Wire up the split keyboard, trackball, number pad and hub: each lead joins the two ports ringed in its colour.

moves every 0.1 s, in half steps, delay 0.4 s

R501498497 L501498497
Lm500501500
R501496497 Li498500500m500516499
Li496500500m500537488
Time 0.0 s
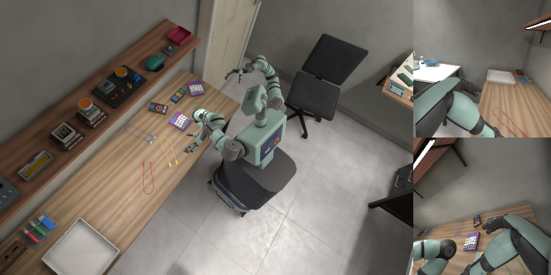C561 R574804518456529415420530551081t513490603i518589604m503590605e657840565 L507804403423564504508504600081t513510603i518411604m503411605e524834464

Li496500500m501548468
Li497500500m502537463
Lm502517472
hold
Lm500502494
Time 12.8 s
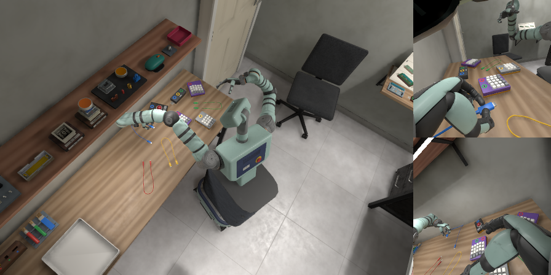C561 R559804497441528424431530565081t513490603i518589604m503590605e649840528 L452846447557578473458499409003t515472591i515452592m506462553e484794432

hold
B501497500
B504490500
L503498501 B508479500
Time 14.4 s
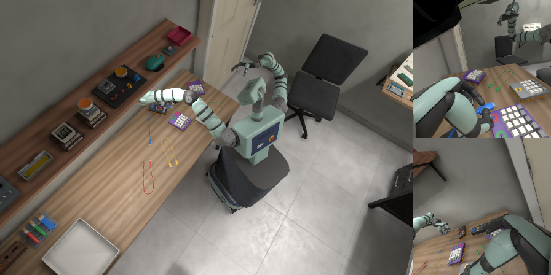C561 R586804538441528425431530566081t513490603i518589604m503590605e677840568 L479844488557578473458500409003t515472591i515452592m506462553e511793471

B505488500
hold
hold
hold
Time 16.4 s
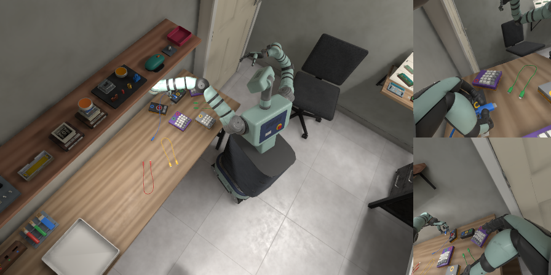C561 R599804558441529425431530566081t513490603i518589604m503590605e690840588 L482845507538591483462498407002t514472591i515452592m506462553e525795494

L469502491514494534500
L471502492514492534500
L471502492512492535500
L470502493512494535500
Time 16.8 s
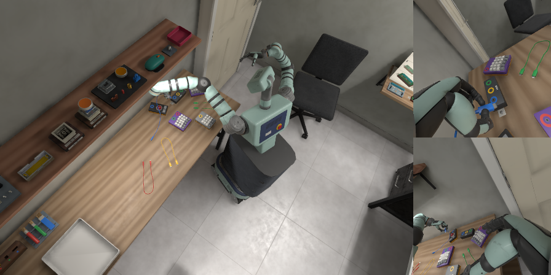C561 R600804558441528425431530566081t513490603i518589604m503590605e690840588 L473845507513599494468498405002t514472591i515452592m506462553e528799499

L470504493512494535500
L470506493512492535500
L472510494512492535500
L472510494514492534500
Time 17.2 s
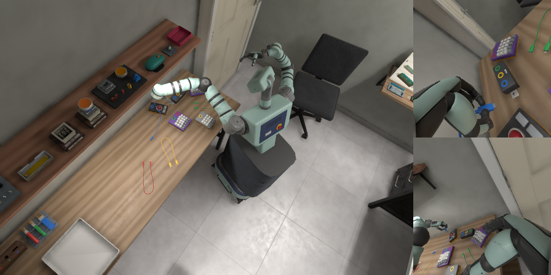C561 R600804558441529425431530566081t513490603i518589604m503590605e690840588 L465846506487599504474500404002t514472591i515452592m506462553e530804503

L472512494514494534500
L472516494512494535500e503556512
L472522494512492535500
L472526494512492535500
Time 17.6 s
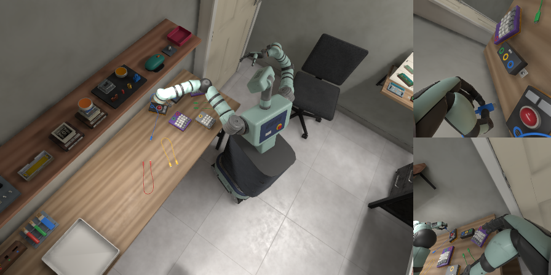C561 R600804558441529425431530566081t513490603i518589604m503590605e690840588 L457848505461591512478503402002t514472591i515452592m506462553e532811507

L475532494513494532500
L478538495512494530500
L483536496508496521500
L491528496
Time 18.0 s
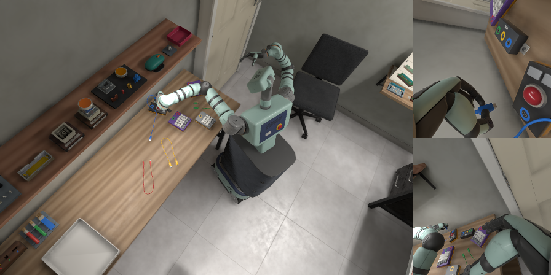C561 R600804558441529425431530566081t513490603i518589604m503590605e690840588 L450852504438577517482508402002t514472591i515452592m506462553e532821509

L496514498501500502500
hold
hold
Lt504482490
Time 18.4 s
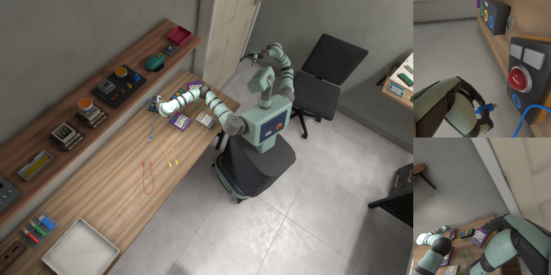C561 R600804558441529425431530566081t513490603i518589604m503590605e690840588 L444859503423561520484512402002t514472591i515452592m506462553e533833510

hold
hold
hold
L500496500
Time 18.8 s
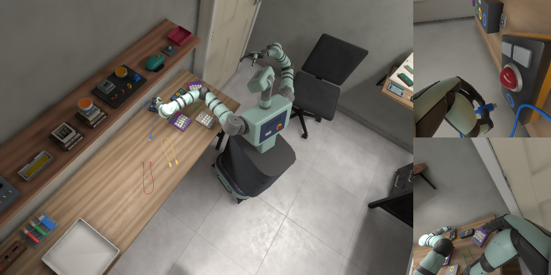C561 R600804558441528425431530566081t513490603i518589604m503590605e690840588 L444862503423560520484512402002t514472591i515452592m506462553e532834509

hold
hold
hold
L502504499490502504500
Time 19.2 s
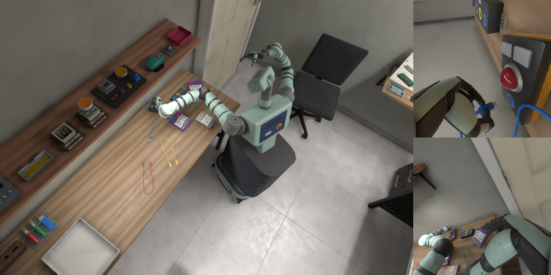C561 R600804558441528425431530566081t513490603i518589604m503590605e690840588 L444862503423560520484512402003t515472591i515452592m506462553e532834509

L502510499482506504500
L502512499477508505500
L502512499477506505500
L503514498485504502500
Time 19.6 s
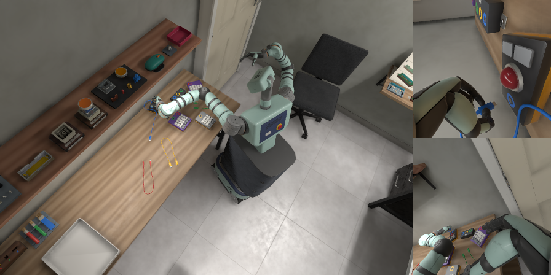C561 R600804558441528425431530566081t513490603i518589604m503590605e690840588 L443862504423560520484512402002t516472591i515452592m506462553e532835509

L503514498494502501500
L502508499
hold
hold
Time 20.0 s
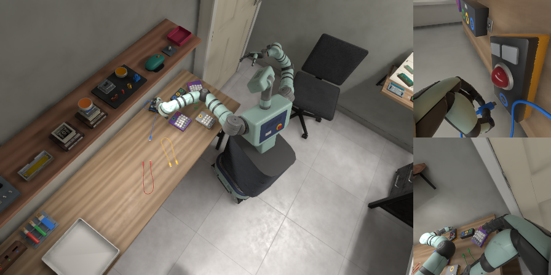C561 R600804558441528425431530566081t513490603i518589604m503590605e690840588 L444865504421560514479496402002t516472591i515452592m506462553e534840509

hold
L501500497500504500500
L501502497499506498500
L501502497
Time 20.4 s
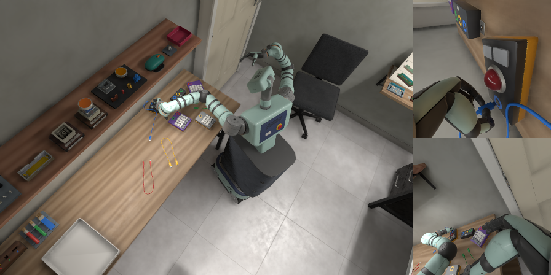C561 R600804558441528425431530566081t513490603i518589604m503590605e690840588 L444867504421560513479493403002t516472591i515452592m506462553e534842509

L502502499
L502502499
hold
hold
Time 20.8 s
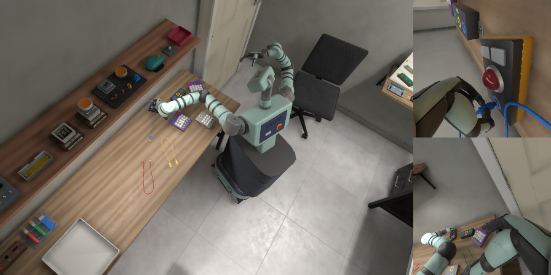C561 R600804558441528425431530566081t513490603i518589604m503590605e690840588 L444868504422561515476493403002t516472591i515452592m506462553e533842509

L501504497t502480488i505519486
L501508497t502480487
L500512496i505520485
L500516496
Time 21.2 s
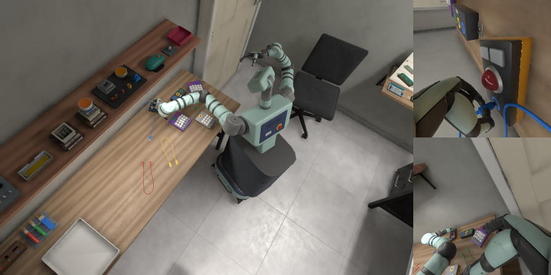C561 R600804558441528425431530566081t513490603i518589604m503590605e690840588 L444868504422560515476493403002t515472591i515452592m506462553e533842509

L499516494e501508497
L499514494e501506497
L500510496
L500510496
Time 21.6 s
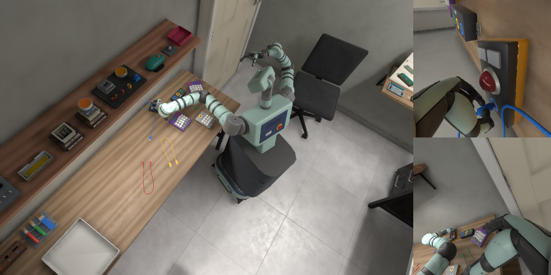C561 R600804558441528425431530566081t513490603i518589604m503590605e690840588 L444869503422560515476493403003t515472591i515452592m506462553e533843509

L499506494
Lt503479486i505520486
Lt502485491i503514491
hold
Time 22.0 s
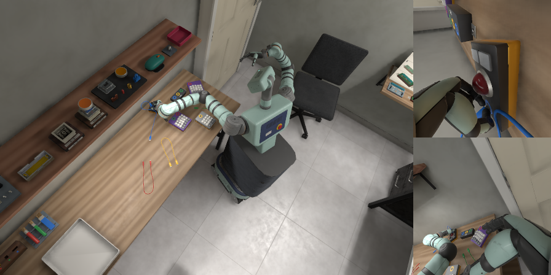C561 R600804558441528425431530566081t513490603i518589604m503590605e690840588 L444872503422560515476493403002t515472592i515452592m506462553e533843508

Lt502484490
L501496497t502483489i503515489
L501488497
L503476498t502485490i503513490m500500501
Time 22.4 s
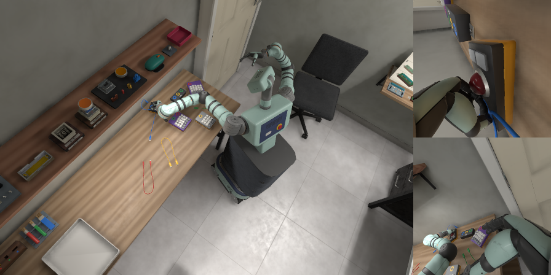C561 R600804558441528425431530566081t513490603i518589604m503590605e690840588 L444873503422561515476493403000t515466589i516458590m506462553e533844508

L508464497t500496496i500502497m500501504
L516452495t499508501i498488501m500501507
L526438493t499513501i498483502m500501505
L535436492t499512501i498485502
L541438491t500509501m500500502e522454519
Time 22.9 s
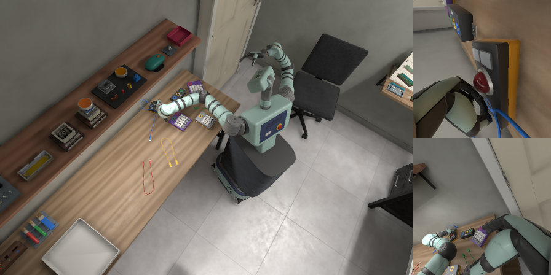C561 R599804558441528425431530566081t513490603i518589604m503590605e690840588 L444870503422561515476493403000t515466590i517459590m506462553e533842509

L533452493m500500504e518462514
L517476497
hold
hold
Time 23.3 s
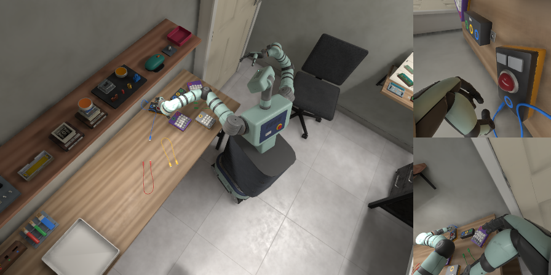C561 R600804558441528425431530566081t513490603i518589604m503590605e690840588 L449859502422560515476493403009t514476590i514444592m506464559e536834511

hold
hold
hold
Lt500502503i500497504m499500503
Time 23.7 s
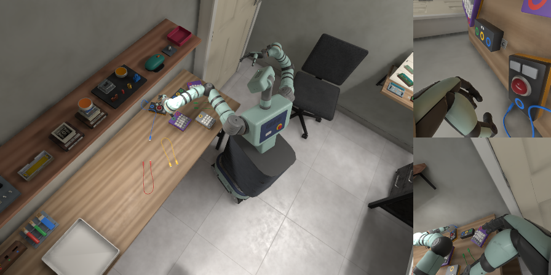C561 R600804558441528425431530566081t513490603i518589604m503590605e690840588 L454853501422561515476493403015t515480591i514442592m506464562e538829513

Lt500510510i500487511m499499517
Lt500521513i501476513m498481535
Lt501526509i502476508m498454538
Lt500521504i504482502m499454526
Lt498511500m500464509
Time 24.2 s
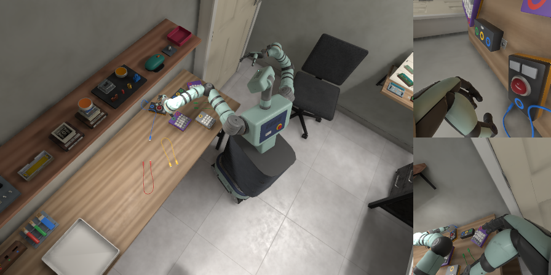C561 R600804558441528425431530566081t513490603i518589604m503590605e690840588 L454853501422561515476493403017t515481592i514440594m505464564e538829513

Lt498505499m500482500
hold
Lt499500500i500501500m500500499
L496498493t499490501i500506500m500508500
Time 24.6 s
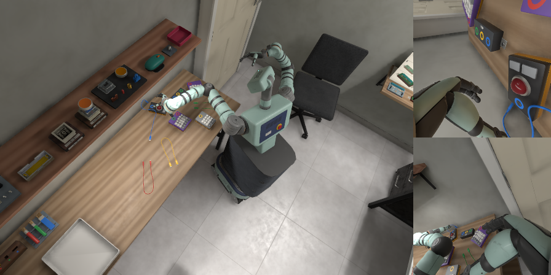C561 R600804558441528425431530566081t513490603i518589604m503590605e690840588 L454853501422561515476493403078t515507604i516412604m503423606e538829513

L488500484500502500500t500484501i500511500m500513500
L480504475499506498500t500485501i500510500m500513501
L472506470498510497500t500488500i500510499m500512500
L468508471499516494500t500488500i500512500m500512500
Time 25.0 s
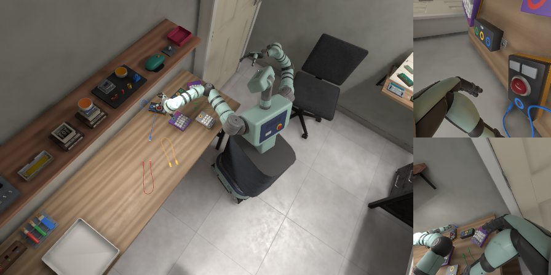C561 R600804558441528425431530566081t513490603i518589604m503590605e690840588 L453853501422561515476493403081t513509603i518414605m503413605e538829513

L466510472497520492500t500494500i500512500m500512500
L465512475495520492500t500495500i500505500m500505500
L466514479496520490500t500497500i500505500m500505500
L465516486499516494500t500497500
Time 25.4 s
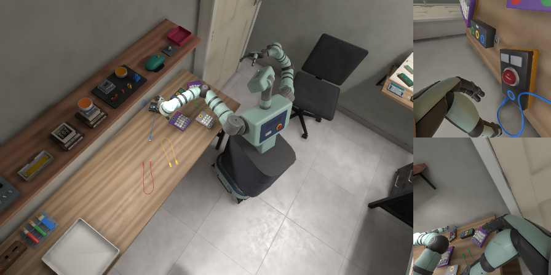C561 R600804558441528425431530566081t513490603i518589604m503590605e690840588 L448855496424562519470492405052t513492605i517427605m503428605e532827509

L466520491t500499500i500501500m500501500
L468524499500502500500t500496500i500503500m500502500
L472524504t500498500i500501500m500501500
L477520505t500495499i500504499m500502499
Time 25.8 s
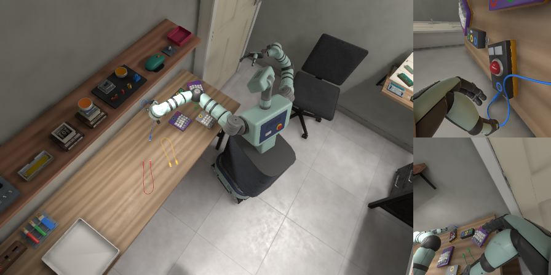C561 R600804558441528425431530566081t513490603i518589604m503590605e690840588 L440858492432568528455492411037t513486605i517436605m503437605e520825498

L484514505t500499500i501500500m500499500
L492506503i500499500m500499500
Lt500502500
Lt500501500
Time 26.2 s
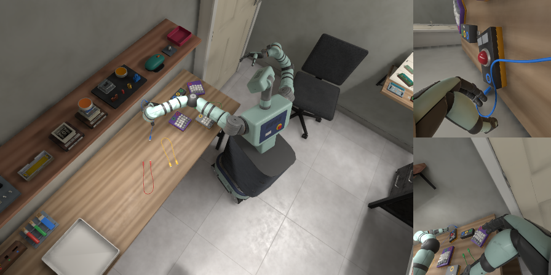C561 R599804558441529425431530566081t513490603i518589604m503590605e690840588 L433864492434569530453492412032t513483605i517439605m503439605e514830491

Lt500497500i500503500m500503500
Lt500495500i500504500m500505500
Li500504500
Lt500496500i500504500m500505500
Lt500496500i500504500m500505500
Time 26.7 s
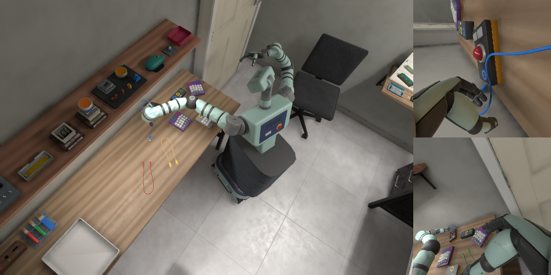C561 R599804558441529425431530566081t513490603i518589604m503590605e690840588 L431866493433568530453492412032t513483604i517438605m503438605e513833489

Lt500496500i500504500m500505500
Lt500496500i500504500m500505500
Lt500496500i500504500m500505500
Lt500496500i500504500m500505500
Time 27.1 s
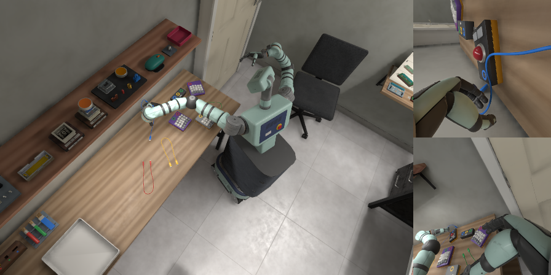C561 R599804558441529425431530566081t513490603i518589604m503590605e690840588 L431866493433568530453492412021t513478604i517443605m503444605e513833489

Lt500496500i500504500m500505500
Lt500496500i500505500m500505500
Lt500496500i500505500m500505500
Lt500496500i500505500m500505500
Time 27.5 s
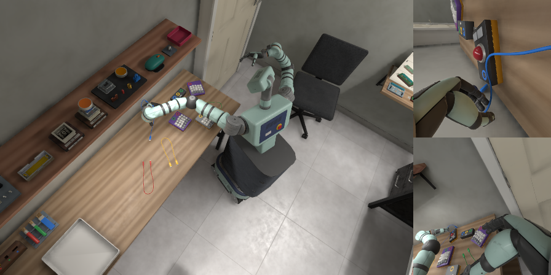C561 R599804558441529425431530566081t513490603i518589604m503590605e690840588 L431866493433568530453492412011t513473604i517448605m503450605e513833489

Lt500495500i500505500m500505500
Lt500494500i500506500m500506500
Lt500493499i500507498
Lt500491499i500507498
